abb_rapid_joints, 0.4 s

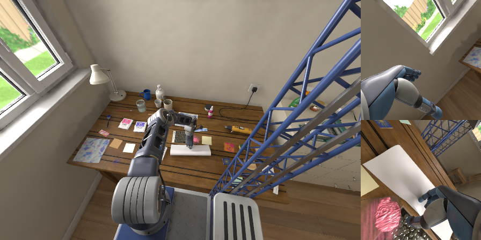R joints 79 99 -42 57 47 66 145, 88 -618 17, 1 -18 -98, -10 98 -18, 27, tips 13 12 104, 13 66 105, 5 37 62, -8 34 55. L joints -7 7 31 106 -38 43 59, 623 -100 595, 0 0 -100, -100 0 0, 81, tips 13 10 103, 18 -89 104, 3 -89 105, -11 -90 102. Torso joints 728. Camera 75 -77 964, 11 -63 -77, -99 -17 0
T_ROB_R: MoveAbsJ [79.4,98.8,-42.2,57.4,47.0,65.7,145.0], vmax, fine, tool0;
T_ROB_R: g_MoveTo 26.8;
T_ROB_R: Set_thumb [12.6,11.9,104.4];
T_ROB_R: Set_index [12.5,66.0,105.4];
T_ROB_R: Set_middle [5.5,36.6,62.3];
T_ROB_R: Set_ring [-8.4,34.1,55.2];
T_ROB_L: MoveAbsJ [-6.7,7.2,31.1,106.2,-38.0,42.6,59.3], vmax, fine, tool0;
T_ROB_L: g_MoveTo 80.6;
T_ROB_L: Set_thumb [12.6,10.3,103.3];
T_ROB_L: Set_index [17.8,-89.0,104.3];
T_ROB_L: Set_middle [3.4,-89.5,105.3];
T_ROB_L: Set_ring [-10.6,-90.1,102.1];
Set_torso [727.9];

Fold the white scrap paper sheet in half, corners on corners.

T_ROB_R: MoveAbsJ [76.0,95.3,-40.6,71.9,51.6,57.2,136.8], vmax, fine, tool0;
T_ROB_R: g_MoveTo 29.5;
T_ROB_R: Set_thumb [12.7,12.7,104.4];
T_ROB_R: Set_index [12.2,71.3,105.6];
T_ROB_R: Set_middle [5.4,37.1,62.3];
T_ROB_R: Set_ring [-8.4,34.1,54.4];
T_ROB_L: MoveAbsJ [-6.7,7.2,31.1,106.1,-37.9,42.7,59.2], vmax, fine, tool0;
